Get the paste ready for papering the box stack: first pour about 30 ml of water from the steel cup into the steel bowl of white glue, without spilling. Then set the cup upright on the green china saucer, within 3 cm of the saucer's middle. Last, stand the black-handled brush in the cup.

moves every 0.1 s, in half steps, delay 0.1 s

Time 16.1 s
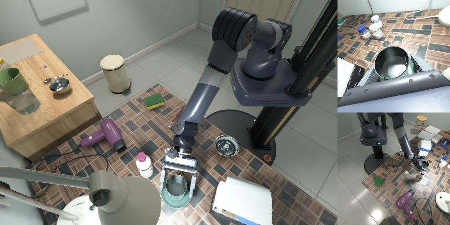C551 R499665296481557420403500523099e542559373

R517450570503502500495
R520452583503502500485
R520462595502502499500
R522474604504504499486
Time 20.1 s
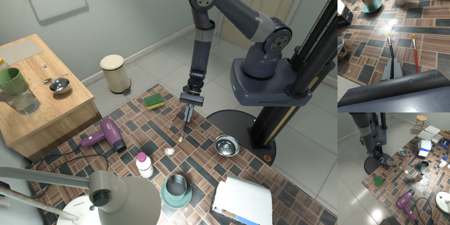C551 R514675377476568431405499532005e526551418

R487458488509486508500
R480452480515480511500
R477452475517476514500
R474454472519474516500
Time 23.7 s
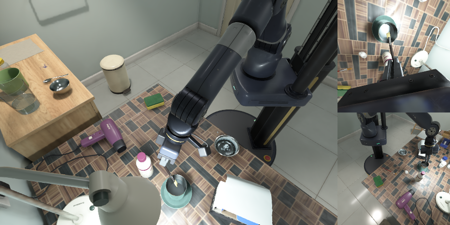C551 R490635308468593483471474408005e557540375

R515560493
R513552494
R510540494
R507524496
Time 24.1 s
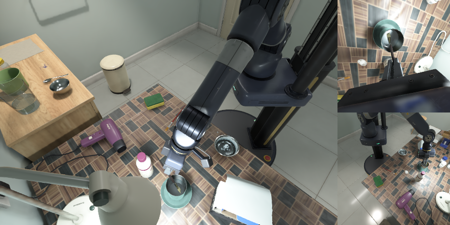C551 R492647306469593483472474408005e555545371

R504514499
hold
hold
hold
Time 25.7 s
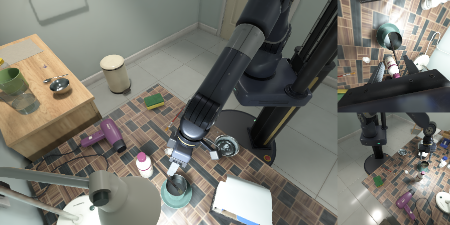C551 R498632308468593483472473408065e562536376

R522412513500500500540
R519420513500500500535
R513436510
R511456507
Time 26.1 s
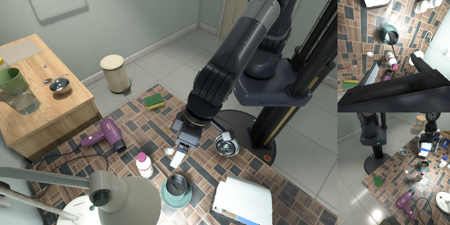C551 R501617310468593483472473408097e566529381

R508474504
hold
hold
hold
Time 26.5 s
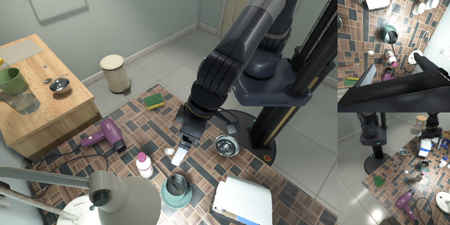C551 R503612310468593483472474408109e569527383

hold
hold
hold
hold
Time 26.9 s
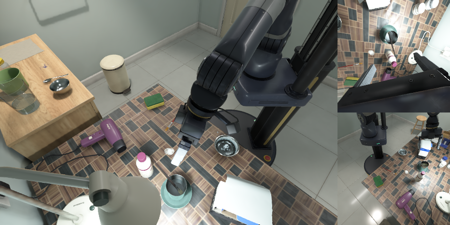C551 R503612310468593483472474408109e569527383

hold
hold
hold
hold
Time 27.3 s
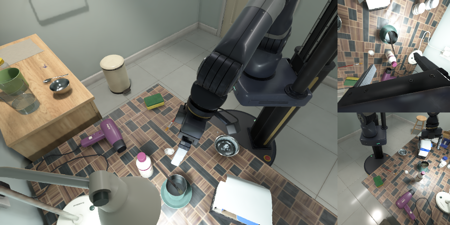C551 R503612310468593483472474408109e569527383

hold
hold
hold
hold
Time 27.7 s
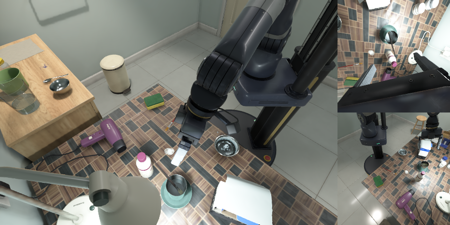C551 R503612310468593483472474408109e569527383

hold
hold
hold
hold
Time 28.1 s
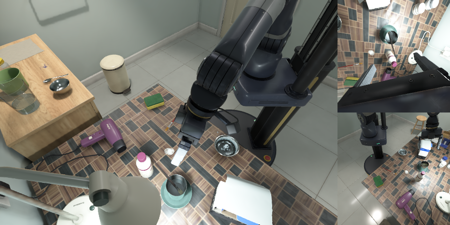C551 R503612310468593483472474408109e569527383

done
